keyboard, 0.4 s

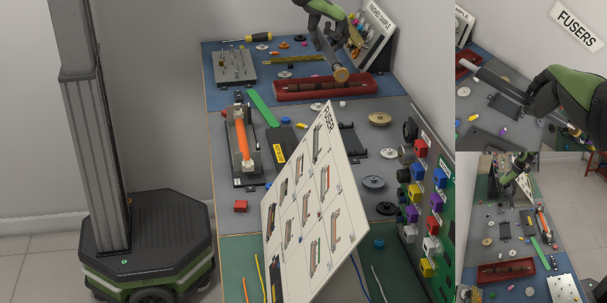R 206 558 1347, -3 100 2, 100 2 8, 20, tips 15 28 124, 24 63 126, 6 64 125, -10 43 55. Base. Camera 843, -3 53 85, 100 6 0

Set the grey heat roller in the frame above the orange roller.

> a69 f57 s5 i1 l2 x15
